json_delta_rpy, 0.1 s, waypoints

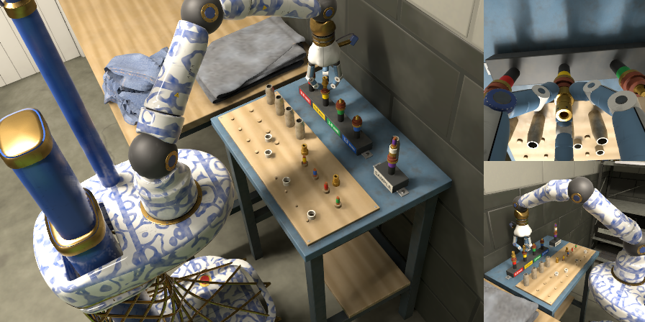R 596 132 102, 0 0 -100, -57 -82 0, 14, tips 0 -15 145, 12 8 146, -14 7 146. Base. Camera 1 -877 1101, 19 65 -74, 89 -43 -14

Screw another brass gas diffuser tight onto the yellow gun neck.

{"arm": {"position": {"x": 0.0, "y": 0.9, "z": 0.5}, "rotation": {"roll": -0.1, "pitch": 0.0, "yaw": -10.1}, "grip": 0.11, "thumb": {"thumb_x": 0.0, "thumb_y": 23.4, "thumb_z": -14.5}, "index": {"index_x": -30.8, "index_y": -16.3, "index_z": -24.0}, "middle": {"middle_x": 29.8, "middle_y": -18.4, "middle_z": -24.1}}, "base": {"forward": 0.5, "left": -0.1, "turn_left": 0.0}}
